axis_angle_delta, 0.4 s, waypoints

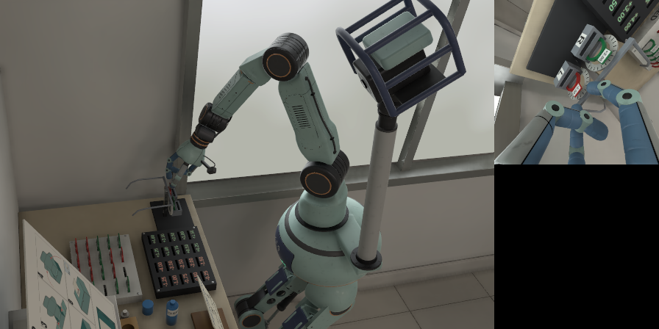R 355 -237 127, 43 3 -90, 90 5 43, 36, tips 0 29 102, 21 12 147, -21 12 147. Base. Camera 751 1260 1383, -31 -74 -60, -95 30 12

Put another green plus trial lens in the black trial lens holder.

position: 5.4 5.7 2.5; rotation: -0.05 0.95 -0.30 1.7; gripper: 3.6; thumb: 0.0 0.0 0.0; index: 0.0 0.0 0.0; middle: 0.0 0.0 0.0
base: 0.0 0.0 0.0
